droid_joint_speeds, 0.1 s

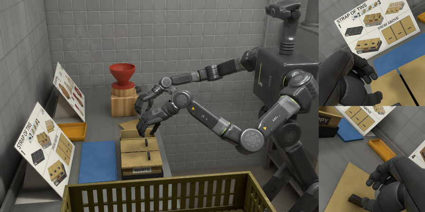R joints 45 48 -47 66 88 -31 -31, 626 -351 74, 29 15 -94, 87 37 33, 22, tips 15 28 125, 21 65 126, 4 65 125, -12 66 121, -27 68 110. L joints 53 22 -32 84 29 -73 33, 647 159 224, 19 -19 -96, -98 -2 -19, 22, tips 15 -28 125, 21 -65 125, 4 -65 125, -13 -66 121, -27 -68 109. Torso joints 380. Base. Camera 760 1405 900, -12 -91 -41, -99 13 1

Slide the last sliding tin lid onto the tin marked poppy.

[-0.01, 0.01, 0.02, -0.01, 0.03, 0.00, -0.04, 0.76, 0.000, 0.000, 0.000, 0.000, 0.000, 0.000, 0.000, 0.000, 0.000, 0.000, 0.000, 0.000, 0.000, 0.000, 0.000, 0.00, 0.00, 0.00, 0.00, 0.00, 0.00, 0.00, 0.77, 0.000, 0.000, 0.000, 0.000, 0.000, 0.000, 0.000, 0.000, 0.000, 0.000, 0.000, 0.000, 0.000, 0.000, 0.000, 0.000, 0.000, 0.000, 0.00]
